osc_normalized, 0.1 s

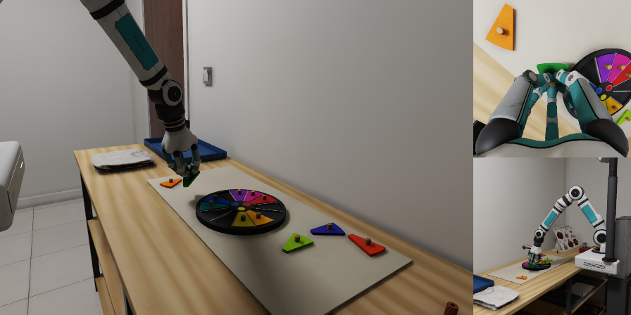R 569 165 91, 27 9 -96, -3 -99 -10, 8, tips 0 -11 146, 11 -4 147, 8 10 147, -7 10 147, -11 -3 147. Base. Camera 244 -625 386, 52 81 -28, 85 -53 3

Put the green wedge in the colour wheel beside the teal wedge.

[0.000, -0.068, 0.018, -0.067, -0.062, 0.203, 1.00, 0.000, 0.000, 0.000, 0.000, 0.000, 0.000, 0.000, 0.000, 0.000, 0.000, 0.000, 0.000, 0.000, 0.000, 0.000, 0.000, 0.000, 0.000]
